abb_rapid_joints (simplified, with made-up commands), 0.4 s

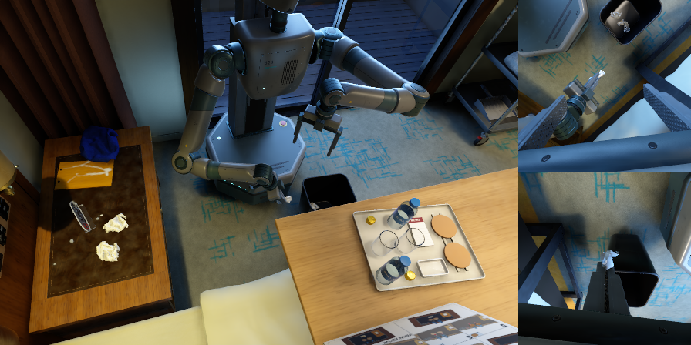R joints 25 32 -50 116 49 -79 -18, 480 -62 422, 11 44 -89, -97 25 0, 2. L joints 94 20 -75 121 97 -100 59, 458 12 775, 6 -6 -100, 69 72 0, 128. Torso joints 407. Base. Camera 1103 -545 1769, -49 26 -83, 35 93 9
T_ROB_R: MoveAbsJ [25.3,31.6,-49.5,115.9,49.2,-79.2,-17.9], v10, fine, tool0;
T_ROB_R: g_MoveTo 2.4;
T_ROB_L: MoveAbsJ [93.7,19.7,-74.8,121.3,97.3,-99.6,58.6], v10, fine, tool0;
T_ROB_L: g_MoveTo 128.0;
Set_torso [407.1];
Set_base [0.0,0.0,0.0];

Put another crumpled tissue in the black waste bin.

T_ROB_R: MoveAbsJ [30.0,17.1,-60.0,104.4,47.7,-79.0,-27.2], v400, fine, tool0;
T_ROB_R: g_MoveTo 0.0;
Set_base [0.0,0.1,0.0];
